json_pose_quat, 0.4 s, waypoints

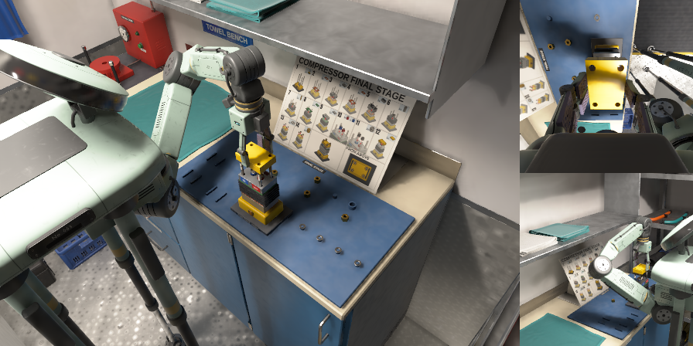R 443 -187 245, 0 0 -100, -100 0 0, 58. Base. Camera -47 -758 912, 47 54 -70, 70 -71 -9
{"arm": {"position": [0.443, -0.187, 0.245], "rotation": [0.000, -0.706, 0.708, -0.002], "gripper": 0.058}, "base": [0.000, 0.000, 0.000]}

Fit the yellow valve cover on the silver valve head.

{"arm": {"position": [0.444, -0.184, 0.232], "gripper": 0.048}}
